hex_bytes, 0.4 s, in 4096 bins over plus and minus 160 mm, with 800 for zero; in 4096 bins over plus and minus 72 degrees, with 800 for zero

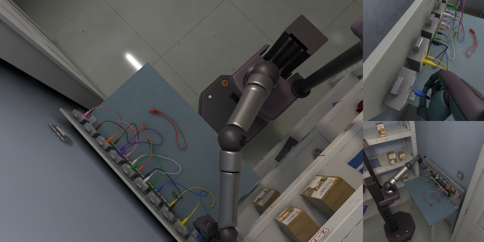R 84 1298 -303, 0 83 -56, -61 44 66, 1, tips 18 35 106, 18 57 108, 7 45 63, -10 43 56, -22 42 51. Base. Camera 1497, 0 99 15, 100 0 0

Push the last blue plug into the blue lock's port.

7FD800806800800800FFF8028227F08067D27DC800800800800800800800800800800800800
